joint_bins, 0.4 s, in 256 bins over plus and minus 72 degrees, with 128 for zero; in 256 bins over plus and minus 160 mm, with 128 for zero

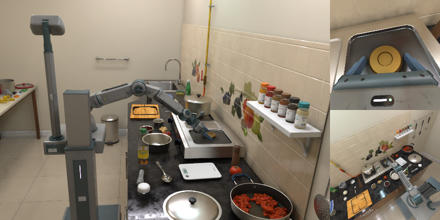R joints 95 64 0 63 133 -3 50, -23 -832 106, -11 -77 -63, -99 14 -1, 108. Torso joints 592. Base. Camera -1747 -296 861, 94 -12 -31, -12 -99 3

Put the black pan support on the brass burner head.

127 122 127 134 128 129 129 251 128 128 128 128
